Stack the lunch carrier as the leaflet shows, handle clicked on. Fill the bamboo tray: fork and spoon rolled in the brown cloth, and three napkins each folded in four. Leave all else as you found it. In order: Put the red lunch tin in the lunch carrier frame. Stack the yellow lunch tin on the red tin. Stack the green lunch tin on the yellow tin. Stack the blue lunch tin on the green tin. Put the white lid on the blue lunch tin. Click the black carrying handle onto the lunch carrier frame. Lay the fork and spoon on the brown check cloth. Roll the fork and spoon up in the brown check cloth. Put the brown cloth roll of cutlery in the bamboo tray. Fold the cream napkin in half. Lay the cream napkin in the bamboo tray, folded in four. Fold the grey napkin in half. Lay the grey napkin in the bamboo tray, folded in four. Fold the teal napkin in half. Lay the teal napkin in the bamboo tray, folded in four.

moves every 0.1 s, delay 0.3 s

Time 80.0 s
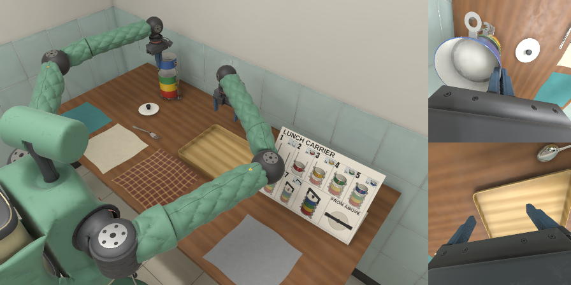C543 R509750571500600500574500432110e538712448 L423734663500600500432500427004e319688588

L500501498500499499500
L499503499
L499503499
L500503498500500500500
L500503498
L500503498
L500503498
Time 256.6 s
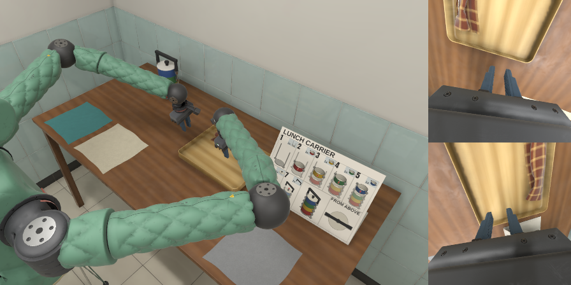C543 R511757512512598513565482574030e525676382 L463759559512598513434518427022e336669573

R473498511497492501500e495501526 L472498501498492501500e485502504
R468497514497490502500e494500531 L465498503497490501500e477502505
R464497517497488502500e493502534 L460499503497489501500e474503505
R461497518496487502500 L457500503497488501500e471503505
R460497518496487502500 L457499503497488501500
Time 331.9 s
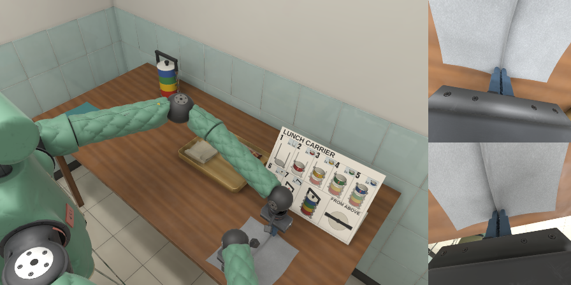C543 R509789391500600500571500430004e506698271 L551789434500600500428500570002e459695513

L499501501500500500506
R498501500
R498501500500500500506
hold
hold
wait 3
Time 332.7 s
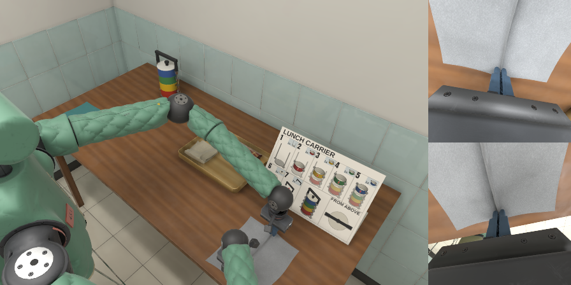C543 R509789391500600500571500430002e506698271 L551789434500600500428500570002e459695513

R499499501 L498499501
R499495501 L498495501
R499490500499499500500 L498491501500499500500
R498486500 L498486501
R498483501500499500500 L497482501500499499500
R499481500 L497480501
R499481500500499500500 L497480501500499500500
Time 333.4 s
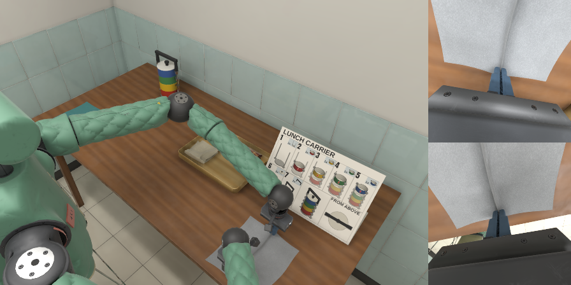C543 R510787391500600499572500431002e506697271 L550787434500600500428500569002e459694514

R499480501e500499501 L497480501e502493496
R499480501500499500500e501493502 L498481501500499500500e503492497
R499481500e501490501 L498480501500499500500
R499480501500499500500 L497480502500499500500
R498480502 L497479502500499500500
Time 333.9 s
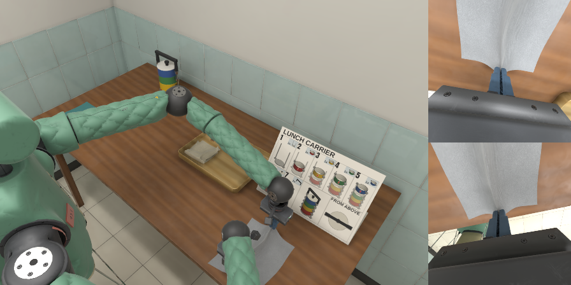C543 R509776391500600500573500432002e505693269 L550776434500600500427500568002e458687516

R497481502499499500500 L496481502
R497481502 L496481502
R496481502 L496481503
R496481502 L496481503
R497480503 L497480502
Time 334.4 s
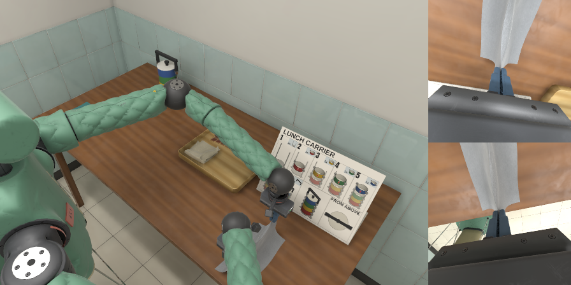C543 R509766392500600499574500433002e505689268 L548766435500600500426500567002e457681519

R496481504 L496481502
R494484504e503494505 L494484504e500494499
R492487506e505495506 L492487506
R490493509e506499510 L490492509
R488498511e508499512 L488497511
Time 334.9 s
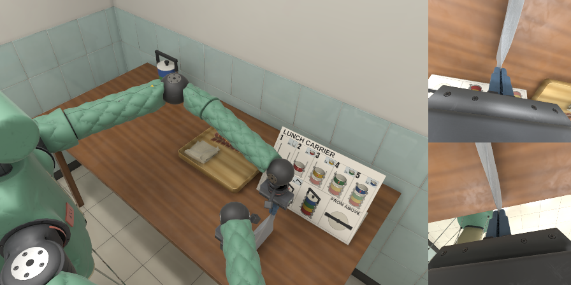C543 R507757393500600499574500433002e505686269 L547757437500600500426500567002e455676521

R487502512500500499500e509504514 L486503511
R487504511e508505515 L487503511499500499500
R487508510499500498500e509505515 L488507510498500498500
R488510509498500497500e510506518 L489511509498500498500
R489510509497500497500e511506520 L489510509497500497500
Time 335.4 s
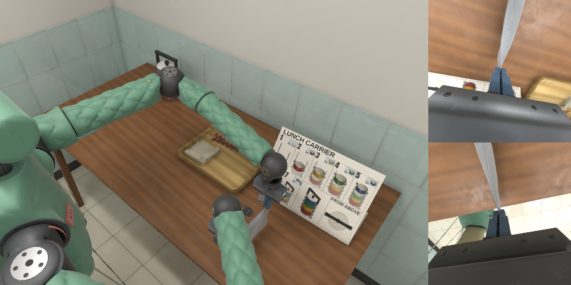C543 R502756399500600499574499433002e509685275 L541756442501600500426501567002e450674528

R489510509497500497500e511505520 L489510509497500497500
R489511509497500497500e511505521 L488511510497500497500
R489510509497500497500 L489510509497500497500
R489510510497500497500 L489509509497500497500
R488510509498500497500 L488510509498500497500
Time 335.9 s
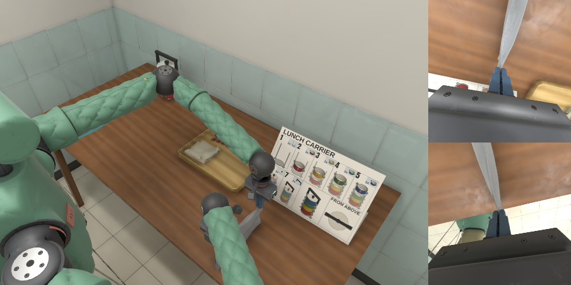C543 R496763403506600494574492433002e514687285 L535763447506600495426508567002e444679537

R488510509498500497500 L488510510498500497500
R488510509497500497500 L488510510497500497500
R488509510497500497500 L489509510497500497500
R488509510497500497500 L488509510497500497500
R489510510497500497500 L488510509497500497500e489511512
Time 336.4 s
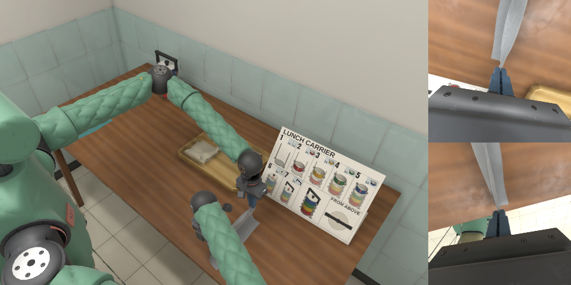C543 R490769408511599489573484434002e519690297 L530769452511599490427515566002e437684545

R489510510497500497500 L488510509497500497500e490509511
R488509509498500497500 L489508509497500497500
R488509509498500496500 L489508510497500496500
R488508510497500496500 L488508510497500496500
R488509510497500497500 L488509510497500496500
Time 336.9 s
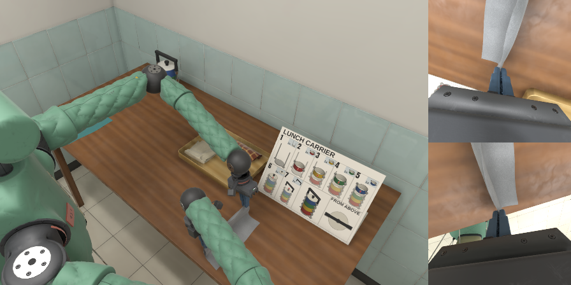C543 R485775414517597484572477435002e523694310 L524775457517597485428523565002e429687553

R489509510497500497500e504505530 L488509509497500497500
R489508509497500496500e504505529 L488509509497500497500
R488508510496500496500 L489508510497500496500
R488509510496500497500 L488509510497500496500
R488508510497500496500 L488508509496500496500
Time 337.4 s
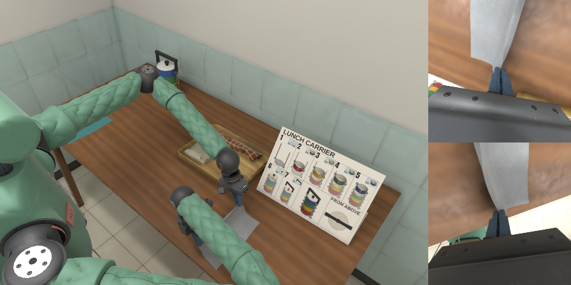C543 R479780419523595479570469436002e526697325 L518780462523595479430531564002e420692560

R489508509497499496500 L489508509496500497500
R490507507497499497500 L490507508497500497500
R491506506498500498500 L492506506498500497500
R493505504499500498500 L493504505
R495503503499500498500 L495502502499500499500
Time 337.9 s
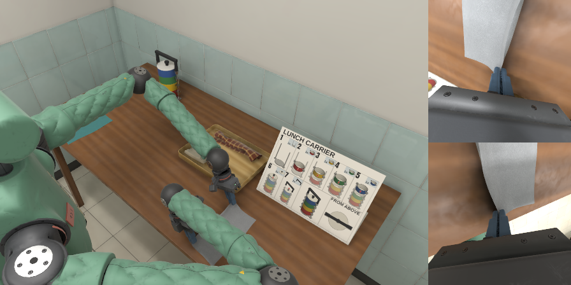C543 R473786424529592473568460439002e527701340 L513786468529592473432540562002e410698567

L497501501
hold
hold
hold
hold
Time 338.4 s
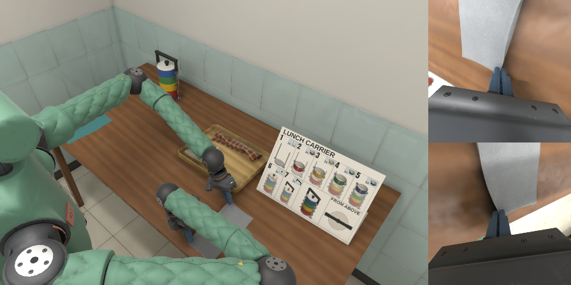C543 R471787426532590471567457439002e526703345 L511787470531591472433542561002e407700569

L500498499
R500499499 L500498497
R500499498
L500499498
R499499499
hold
R499499499500500500516 L499499500500500500516
